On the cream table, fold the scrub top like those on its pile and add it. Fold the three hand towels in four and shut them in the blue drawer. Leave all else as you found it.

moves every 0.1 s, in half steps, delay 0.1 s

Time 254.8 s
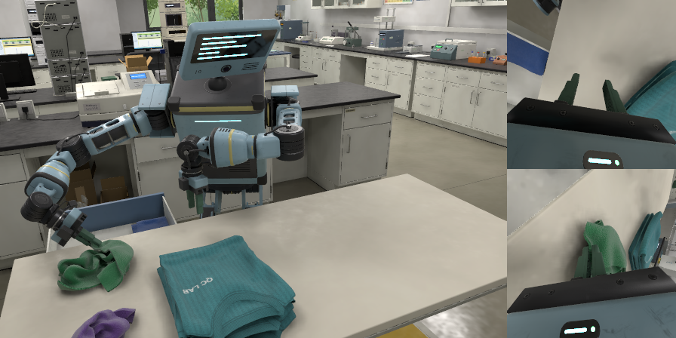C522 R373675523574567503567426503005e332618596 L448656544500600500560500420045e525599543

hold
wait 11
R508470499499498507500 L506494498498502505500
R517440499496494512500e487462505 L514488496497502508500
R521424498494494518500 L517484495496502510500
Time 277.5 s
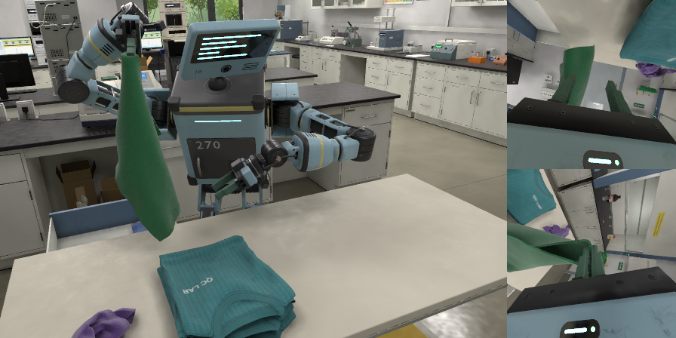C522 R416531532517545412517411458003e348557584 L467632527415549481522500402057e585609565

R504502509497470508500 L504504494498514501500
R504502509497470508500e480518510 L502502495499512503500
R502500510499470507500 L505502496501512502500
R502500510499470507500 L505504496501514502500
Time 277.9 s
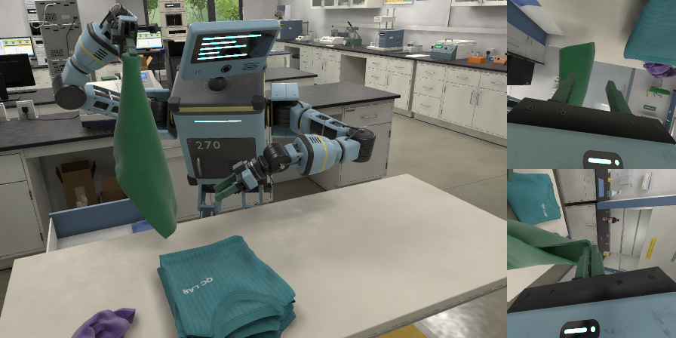C522 R416532534534544417531412465003e344562586 L468633526413548490512500401057e585610565

R505502511496470506500 L504506494501514502500
R507502512496470506500 L502504495498512501500
R506502515495468504500 L502502495498510501500
R507500517493466503500 L502502495501510502500
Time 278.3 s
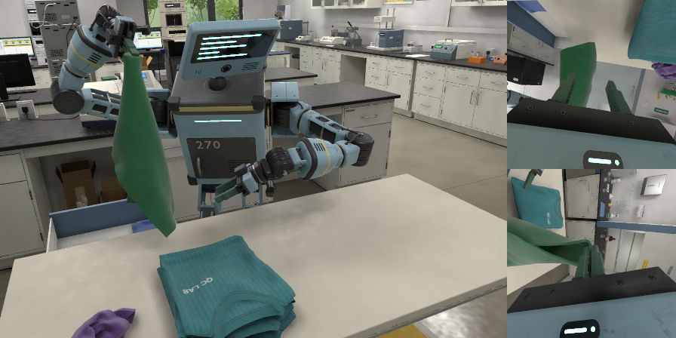C522 R417532536549545426542413475003e341566586 L468633525412547498502500400057e583613565

R509502516493466503500 L503502497501510502500
R510502518495466504500 L503504497501510502500
R510500518495466504500 L502504495501510502500
R510500518494466502500 L502502495501510502500
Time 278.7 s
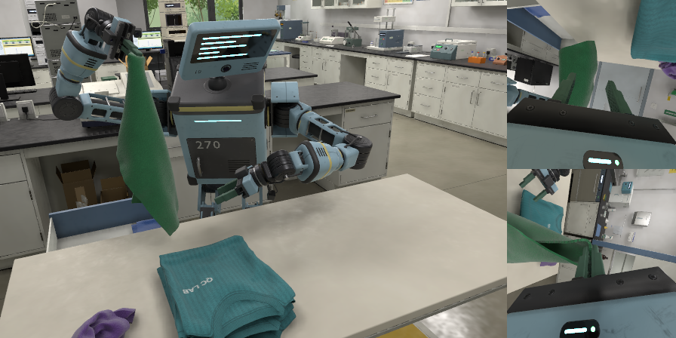C522 R419532540566543439548413490003e340571585 L469634524411546505494500400057e582616564

R507502517493466503500 L504504494500510500500
R507502517493466503500 L502504495500510500500
R508502518495466504500 L502502495499510503500
R506502519495466504500 L504504494499508503500
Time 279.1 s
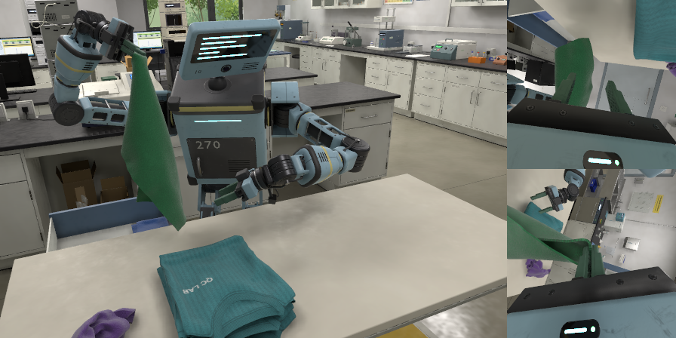C522 R421532544579542455550414507003e340575582 L470635523412545512486500401057e579617563

R506502519494466502500e508508488 L504504494501508502500
R506502519494466502500e511510485 L503502497501510502500
R505502517493466503500e516508480 L502504495500510500500
R508502518494466500500e521506476 L504504494500510500500
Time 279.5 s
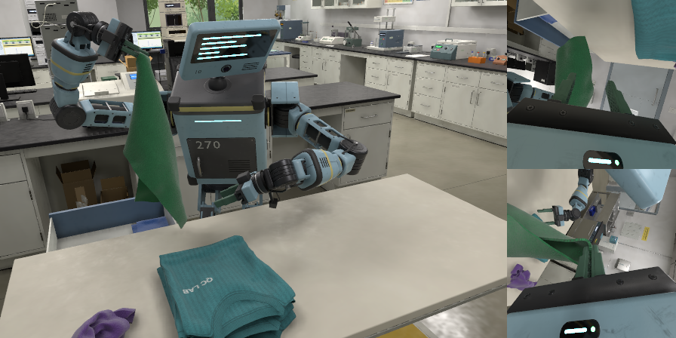C522 R422533548587543475549416523003e343577579 L470635522412544518480500402057e577619562

R510500520496466500500 L505504496501510502500e490498491
R512500519495468498500 L503506497501510502500
R512500519495468498500 L503504497500510500500
R510502520495468498500 L504504498500510500500
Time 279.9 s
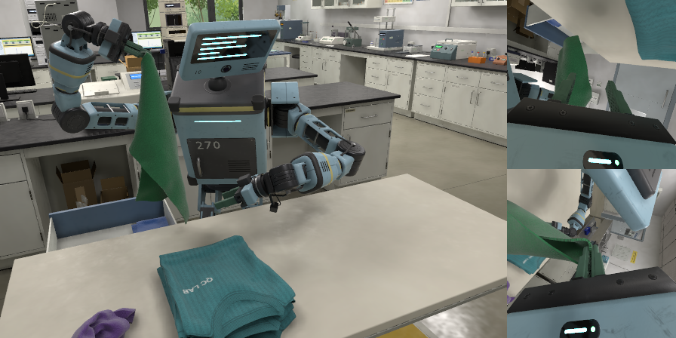C522 R424533552590542496541417538003e347579574 L471636521413543525472500404057e574619560

R510500520495466498500 L505504496501510502500
R510500518495466498500 L505506496501510502500
R510500518495468498500 L505506496501510502500
R508500520495468498500 L503506497500510500500
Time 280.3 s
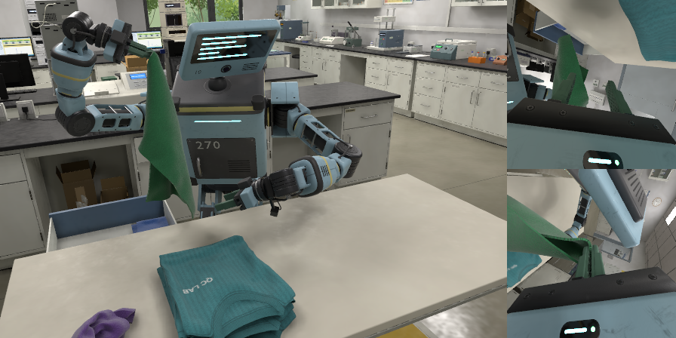C522 R427533556590541517529418549003e353581568 L472637520415542532465500406057e572620558

R508502520497468497500 L503506497500508500500
R508502518497466497500 L505504496501508502500
R508500518495466498500 L506504498501510502500
R508500518495468498500 L503504497501510502500
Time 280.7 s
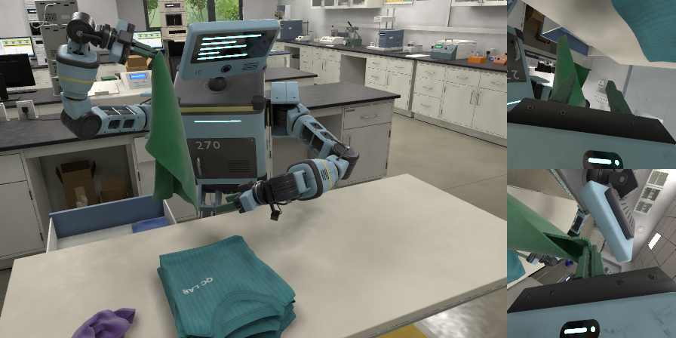C522 R428534560584540537514419557003e360582563 L473638519417541538459500409057e569621557

R505500517495470498500 L503504497500508500500
R503502512497480499500 L502504499498506501500
hold
L500500500500500500500
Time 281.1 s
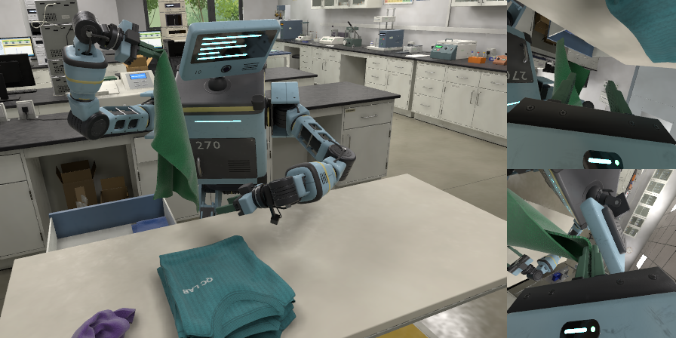C522 R430534564575541552501421561003e367581559 L474639519419541543453500412057e566621555

hold
hold
R502498499499500498500
hold
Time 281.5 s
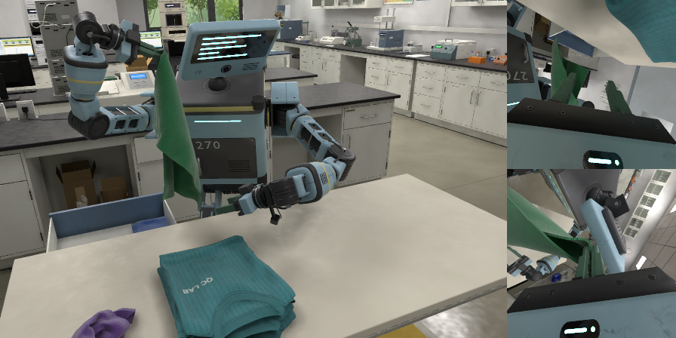C522 R430534564575541552501421561003e367581559 L474639519419541543453500412057e566621555

R500500500
hold
hold
hold
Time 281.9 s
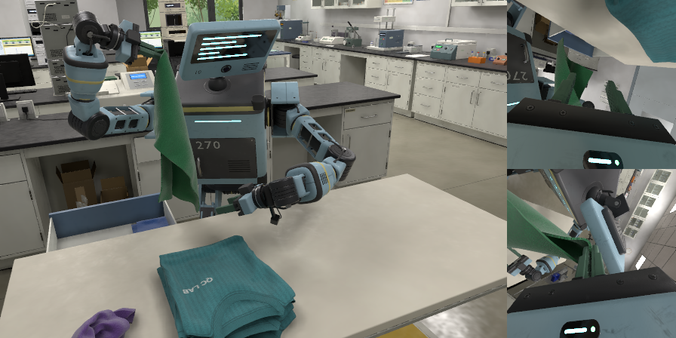C522 R430534564575541552500421561003e367581559 L474639519419541543453500412057e566621555

hold
hold
hold
hold
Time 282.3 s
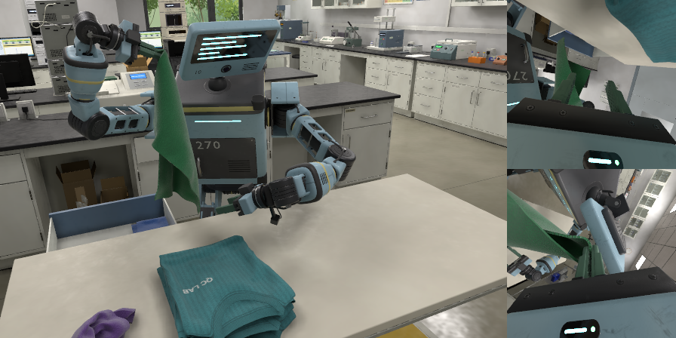C522 R430534564575541552500421561003e367581559 L474639519419541543453500412057e566621555

hold
hold
hold
hold
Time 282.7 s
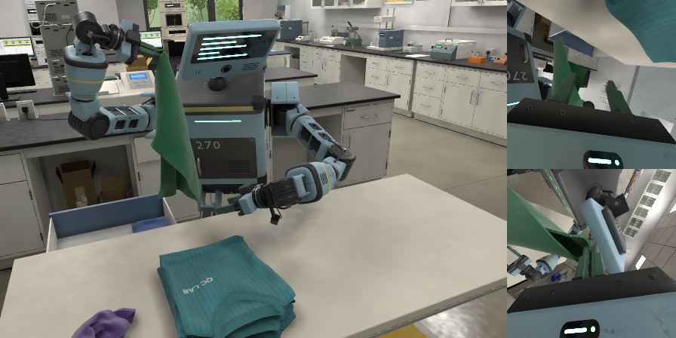C522 R430534564575541552500421561003e367581559 L474639519419541543453500412057e566621555

hold
hold
hold
hold
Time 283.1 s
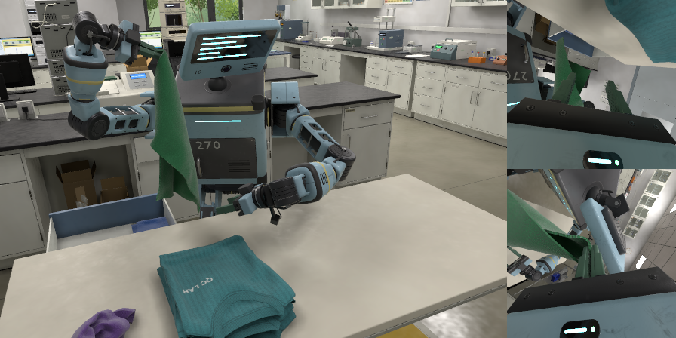C522 R430534564575541552500421561003e367581559 L474639519419541543453500412057e566621555

hold
hold
hold
hold
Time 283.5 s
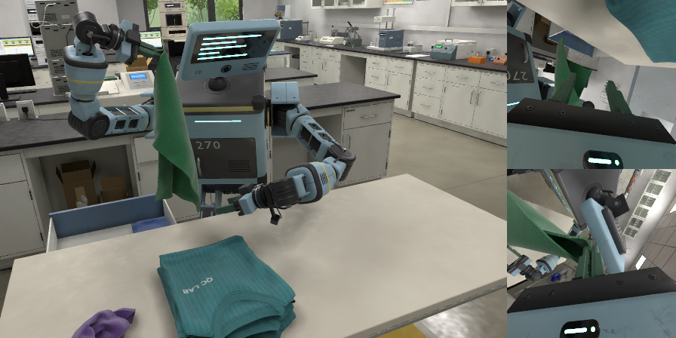C522 R430534564575541552500421561003e367581559 L474639519419541543453500412057e566621555

hold
hold
hold
hold
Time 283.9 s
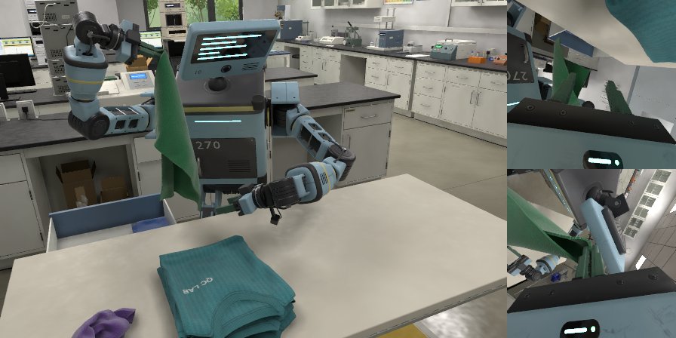C522 R430534564575541552500421561003e367581559 L474639519419541543453500412057e566621555

hold
hold
hold
hold
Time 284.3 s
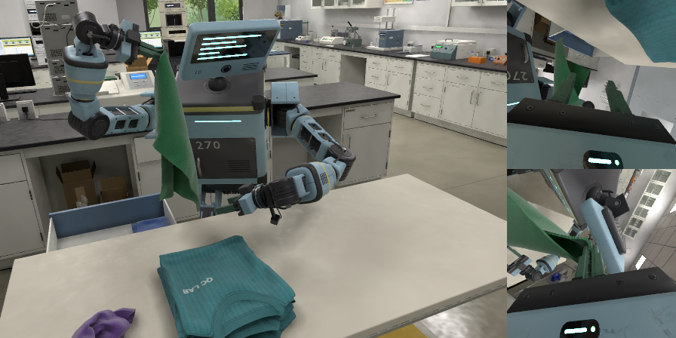C522 R430534564575541552500421561003e367581559 L474639519419541543453500412057e566621555

hold
hold
hold
hold
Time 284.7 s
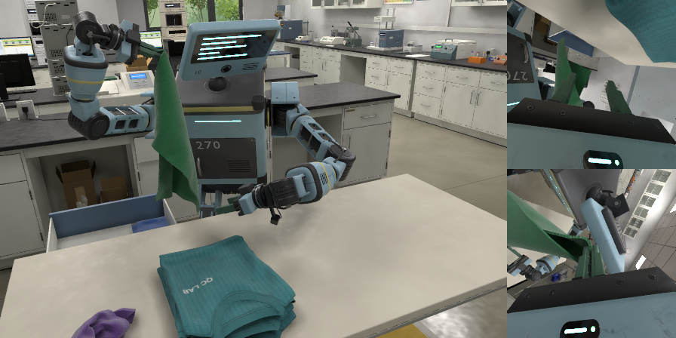C522 R430534564575541552500421561003e367581559 L474639519419541543453500412057e566621555

hold
hold
hold
hold
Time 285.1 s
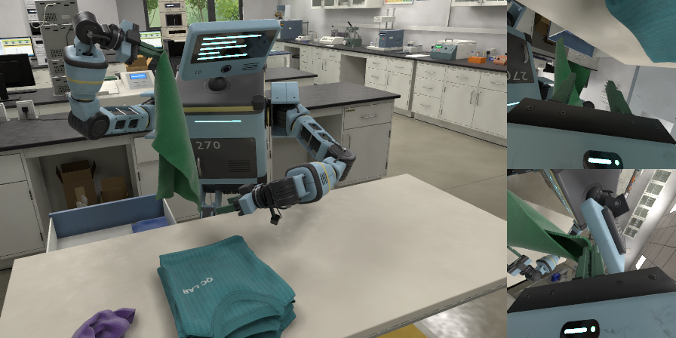C522 R430534564575541552500421561003e367581559 L474639519419541543453500412057e566621555

hold
hold
hold
hold
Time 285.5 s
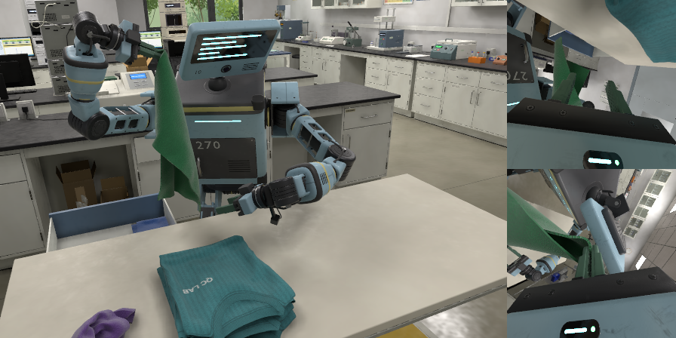C522 R430534564575541552500421561003e367581559 L474639519419541543453500412057e566621555

hold
hold
hold
hold
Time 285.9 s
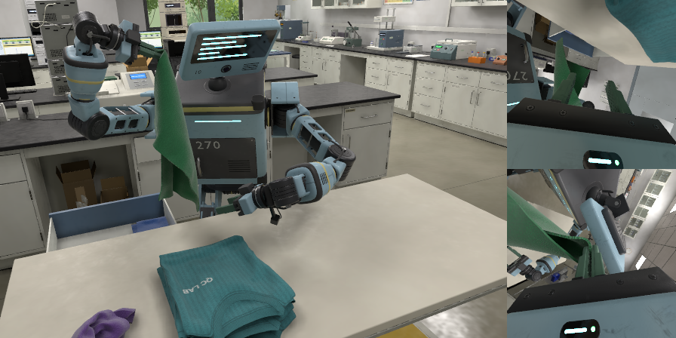C522 R430534564575541552500421561003e367581559 L474639519419541543453500412057e566621555

hold
hold
hold
hold
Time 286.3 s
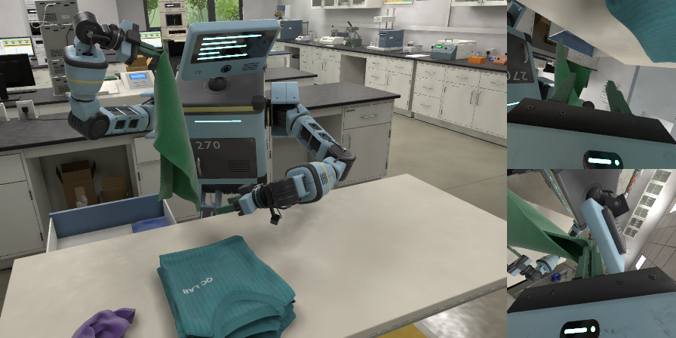C522 R430534564575541552500421561003e367581559 L474639519419541543453500412057e566621555

hold
hold
hold
hold
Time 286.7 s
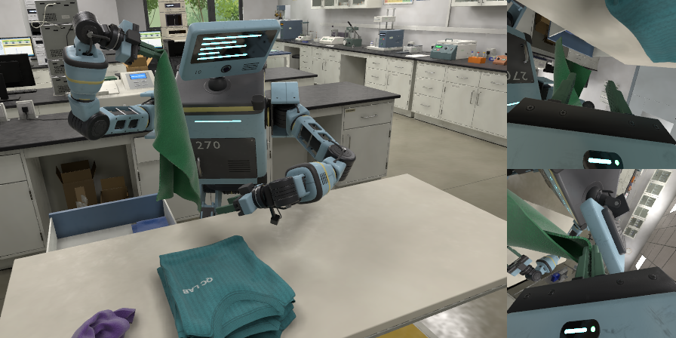C522 R430534564575541552500421561003e367581559 L474639519419541543453500412057e566621555

hold
hold
hold
hold
